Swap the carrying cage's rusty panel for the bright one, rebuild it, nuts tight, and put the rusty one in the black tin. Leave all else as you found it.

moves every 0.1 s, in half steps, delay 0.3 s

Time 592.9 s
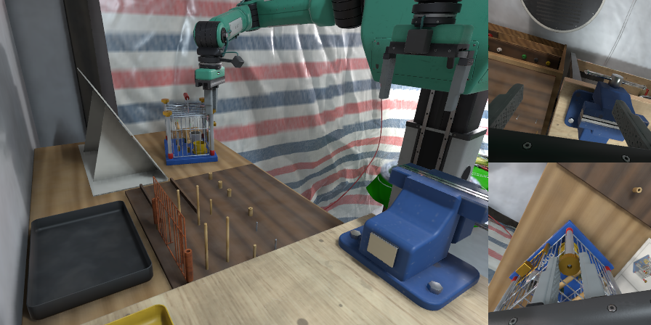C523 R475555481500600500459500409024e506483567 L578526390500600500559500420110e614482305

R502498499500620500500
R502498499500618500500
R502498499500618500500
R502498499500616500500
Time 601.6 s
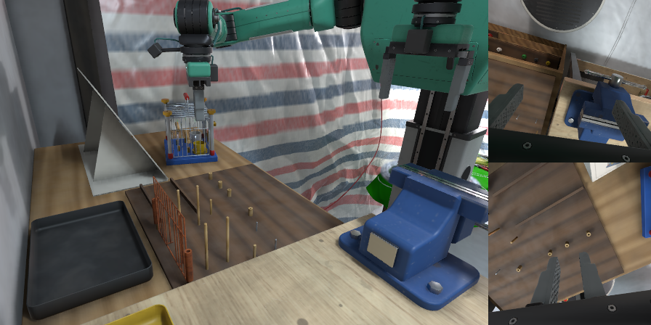C523 R473546427501600501471500596024e481496519 L578526390500600500559500420110e613482305

R497502395498414501500
R497500395498414501500
R499502394498416501500
R499502394498416501500
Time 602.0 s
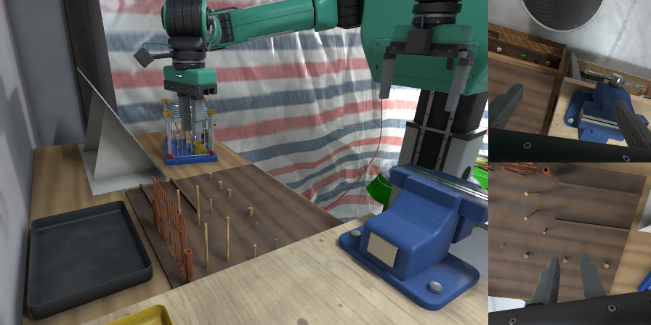C523 R473547403500600501420500560024e479496496 L578526390500600500559500420110e613482305

R498504397498416501500
R497506406499424503500
R497512420499436503500
R500522447498456501500
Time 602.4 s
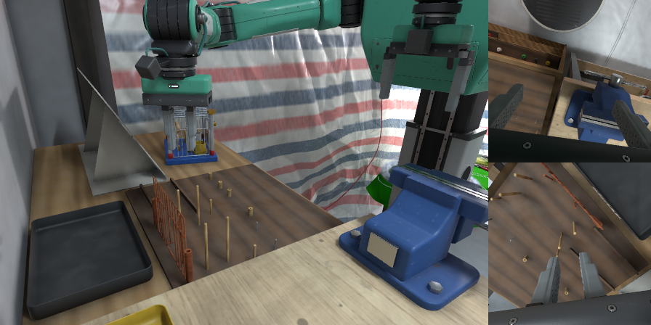C523 R472548380501600501400501499024e482494472 L578526390500600500559500420110e613482305

R499526473498474501500
R497518492498490501500
hold
hold
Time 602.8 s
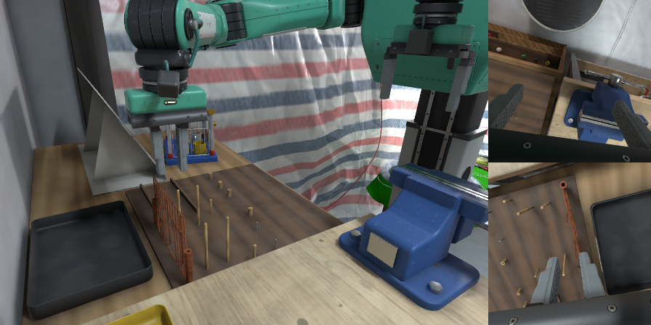C523 R472551362500600501412501453024e488493454 L578526389500600500559500420110e613482305

hold
hold
hold
R501498504
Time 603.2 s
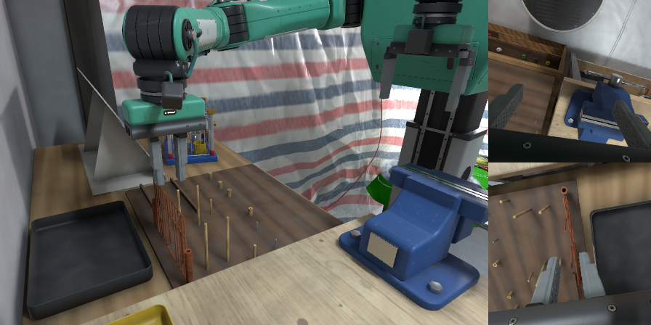C523 R471553361500600500414500449024e489494453 L578526390500600500559500420110e613482305

R500500506
hold
hold
hold
R498518501
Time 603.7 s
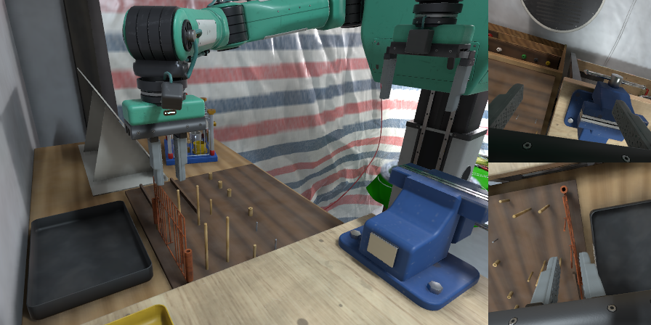C523 R471554361500600500414500449024e489494453 L578526390500600500559500420110e614482305

R493538498
R496546499
R498542501498500501500
R501540502
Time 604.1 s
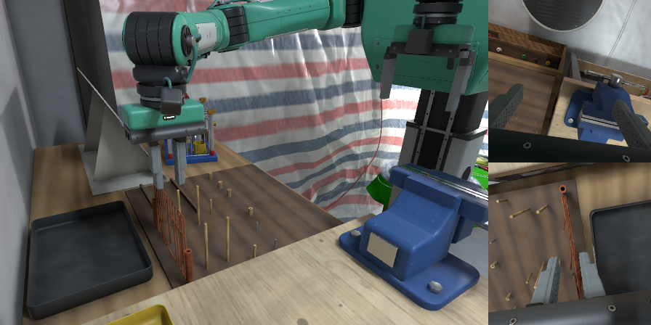C523 R470557361500600500414500449024e489495453 L578526390500600500559500420110e613482305

R501534502
R501518502
hold
R503498501
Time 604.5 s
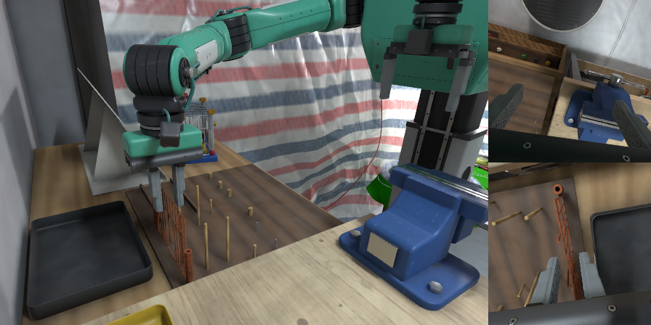C523 R470566361500600500414500449024e491500452 L578526390500600500559500420110e613482305

hold
R501498504500500500476
hold
hold
hold
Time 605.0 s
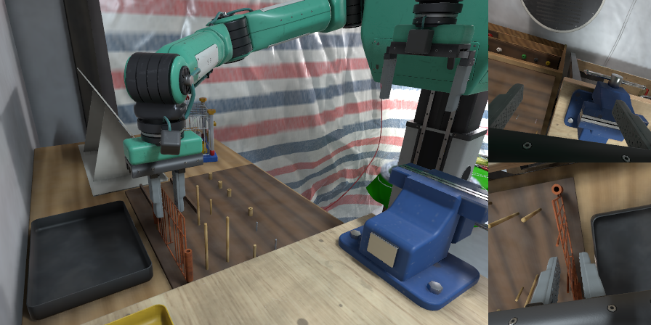C523 R470568361500600500414500449024e492501451 L578526390500600500559500420110e613482305

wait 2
R503468501
R501438502
R501418504
R499412504
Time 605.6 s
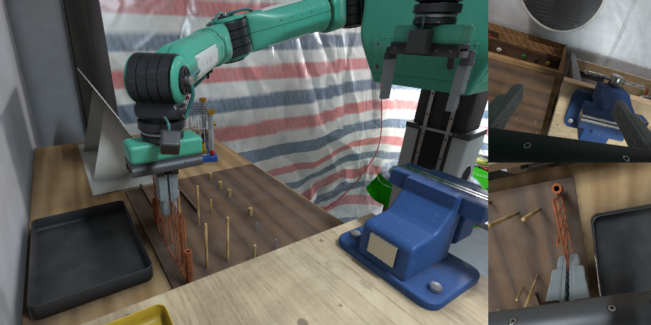C523 R470568361500600500414500449002e491501451 L578526390500600500559500420110e613482305

R491426503497500503500
R477450502494500508500
R448472503491500516500
R422490506485500524500
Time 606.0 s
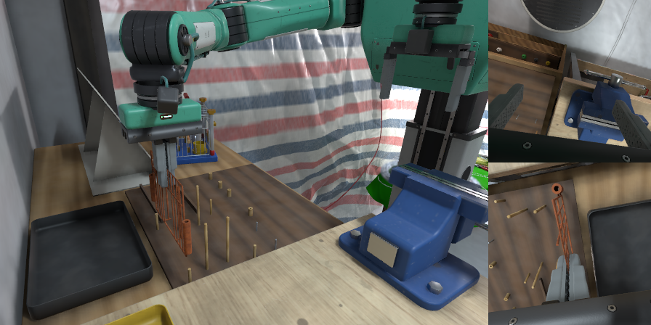C523 R469552361500600500414500449002e489493453 L578526390500600500559500420110e613482305

R403502507482500532500
R394508506478498535500
R396514505478498535500
R408520505482500532500
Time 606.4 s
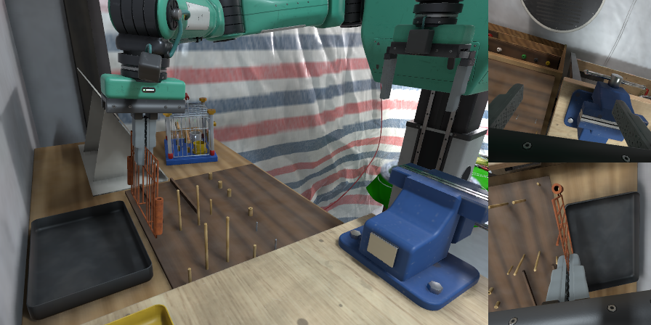C523 R458546361488599493415486449002e486489457 L578526389500600501559501420110e613482305

R436526504486500522500
R465530504492500513500
R488518502
R498504501
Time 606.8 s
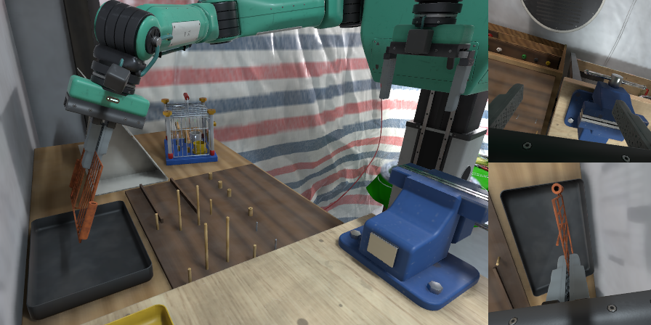C523 R436549362465591479422459453002e484491463 L578526390500600500559500420110e614482305

R503498501
hold
hold
hold
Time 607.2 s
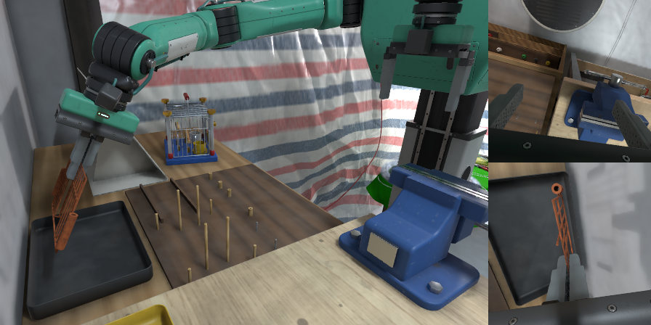C523 R431554362460588476425453454002e484494463 L578526390500600500559500420110e613482305

R492516496
R483536489
R479548484
R479544482
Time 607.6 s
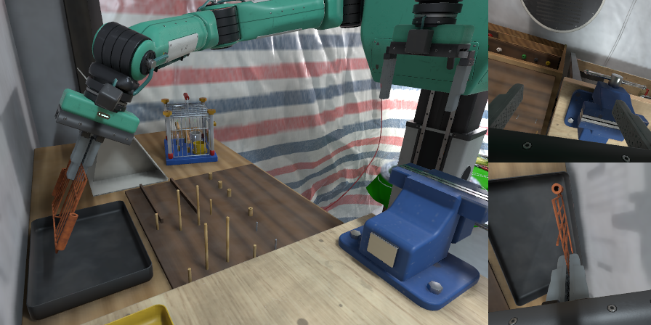C523 R431554362460588476424453454002e484494463 L578526390500600500559500420110e613482305

R485536488
R492526494
R495518498499502503500
R497516499
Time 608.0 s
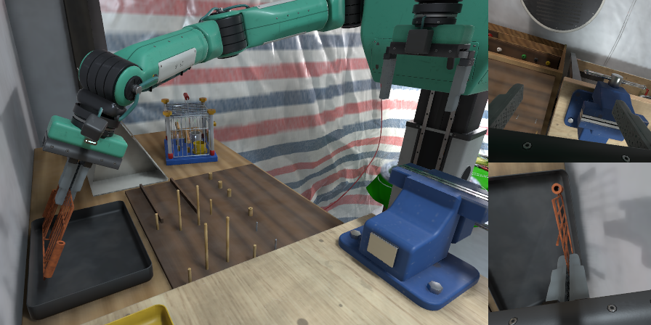C523 R426565358460589476424454454002e489498456 L578526390500600500559500420110e613482305

hold
R501500502500500500540
R503496503500500500540
R503496503500500500534
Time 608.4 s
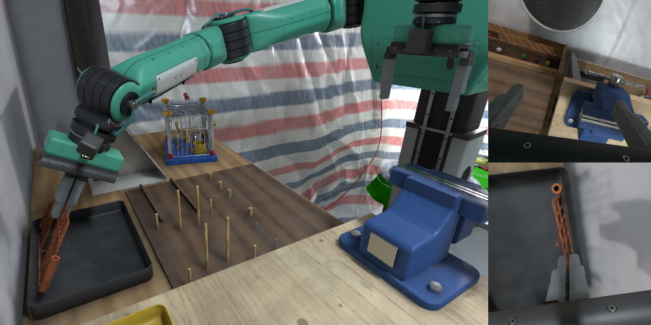C523 R425569358459588476424453455002e492501451 L578526390500600500559500420110e613482305

hold
hold
hold
hold
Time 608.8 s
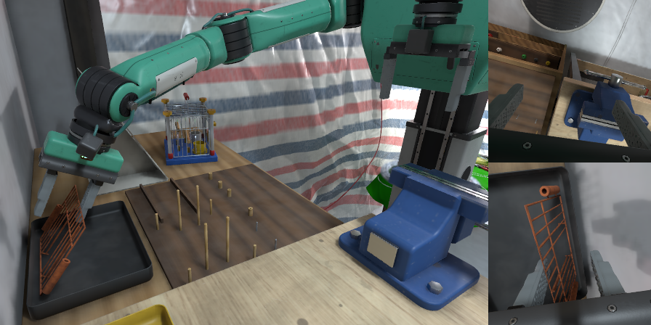C523 R425569358459588476424453455050e492501451 L578526390500600500559500420110e613482305

hold
hold
R505496502
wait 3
R514510510
R525520517
R526528519
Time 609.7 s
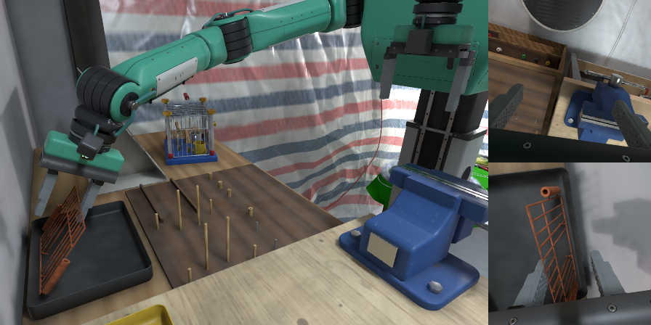C523 R425569357459588476424453455050e492501451 L578526390500600500559500420110e613482305

R521528516
R520532514
R519532512
R519532510
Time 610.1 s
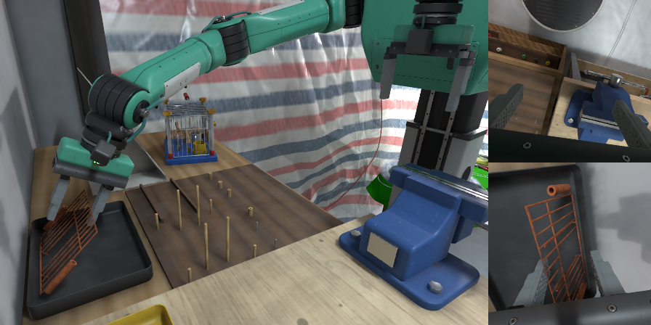C523 R429573360459588476424453455050e490503455 L578526390500600500559500420110e613482305

R519530510
R521530512
R520526514
R514514510
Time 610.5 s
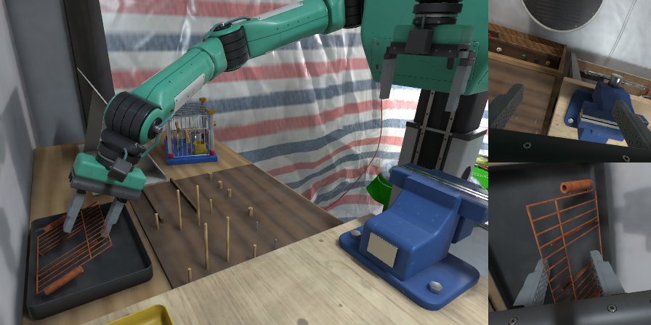C523 R432581362459588476424453455050e490507458 L578526390500600500559500420110e613482305

hold
hold
hold
hold
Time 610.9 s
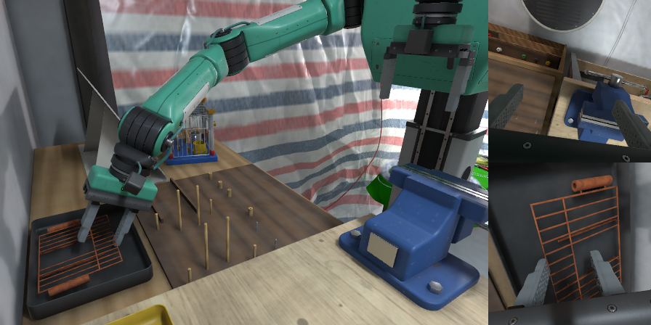C523 R436586364459588476424453455050e490509461 L578526390500600500559500420110e613482305

R514472510
R528444518
R537420527499500498500
R544412533501500497500
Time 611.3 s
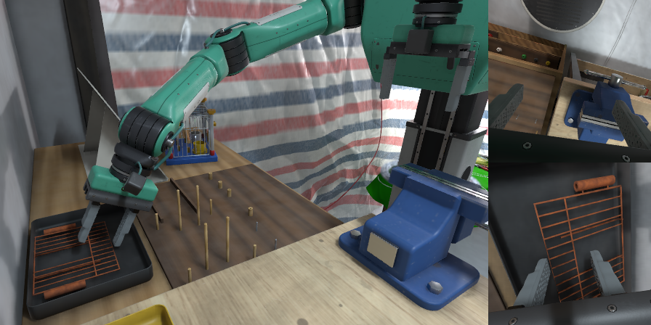C523 R436586364459588476424453455050e490509461 L578526390500600500559500420110e613482305

R549412542504500494500
R552420552507500489530
R554424562509500484500
R556432569512500481500
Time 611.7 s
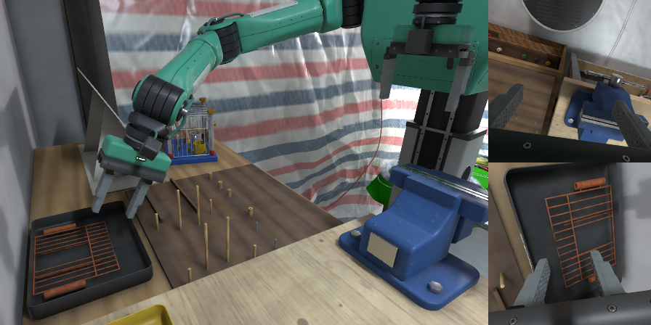C523 R443571369459588476424453455050e484502471 L578526390500600500559500420110e614482305

R559438577514500478500
R560442581515500476500
R560444581515500476500
R560444581515500476500
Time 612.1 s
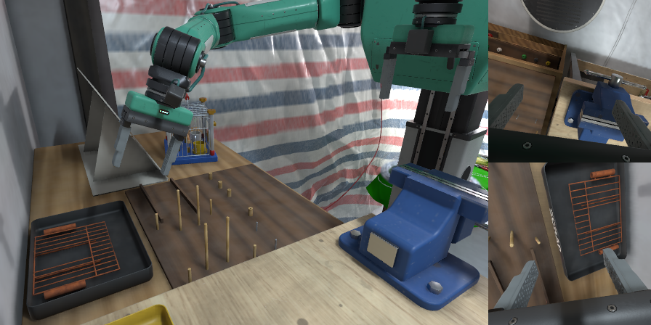C523 R454555381469593482420464452080e479494484 L578526390500600501559500420110e614482305

R558444579515500476500
R556446576515500478500
R545456562512500481500
R532468544510500486500
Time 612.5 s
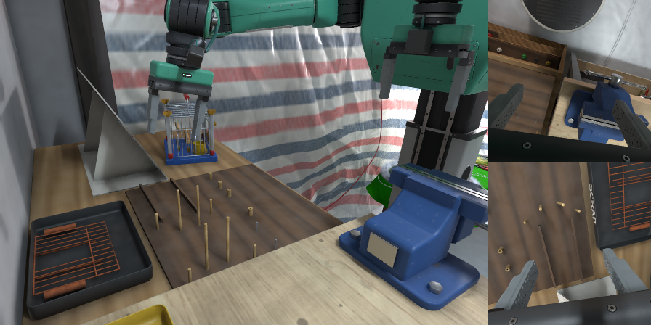C523 R467543398485598491415482450080e477488496 L578526390500600500559500420110e614482305

R519484523506500492500
hold
hold
hold
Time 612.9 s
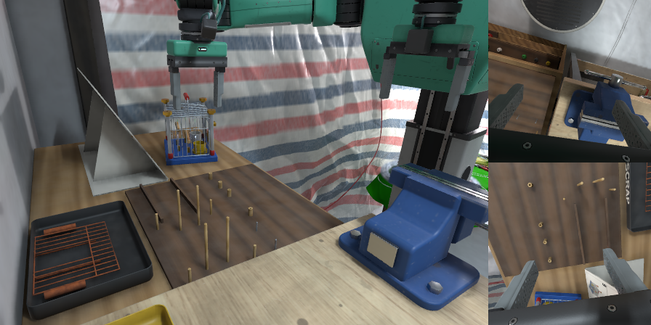C523 R476534411498600499414498449080e477484505 L578526390500600500559500420110e614482305

hold
hold
hold
R502498499
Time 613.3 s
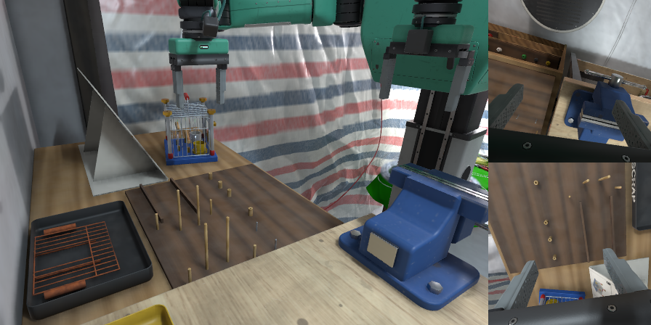C523 R477533412500600500414500449080e477484505 L578526390500600500559500420110e614482305

hold
hold
hold
hold
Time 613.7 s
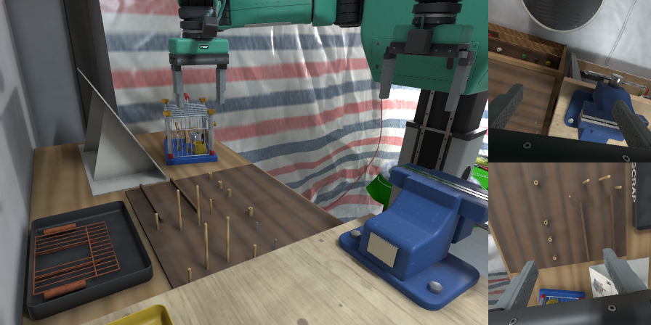C523 R477533412500600500414500449080e477484505 L578526390500600500559500420110e614482305

hold
hold
hold
hold
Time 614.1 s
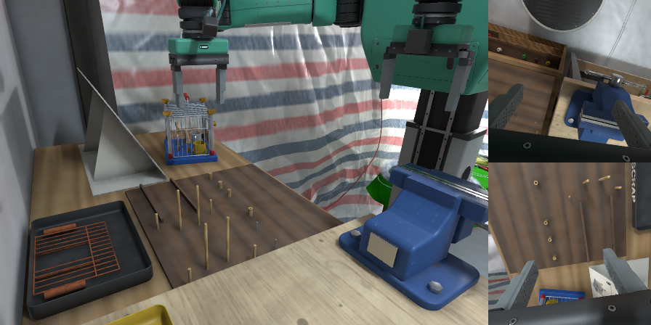C523 R477533412500600500414500449080e477484505 L578526390500600500559500420110e614482305

done
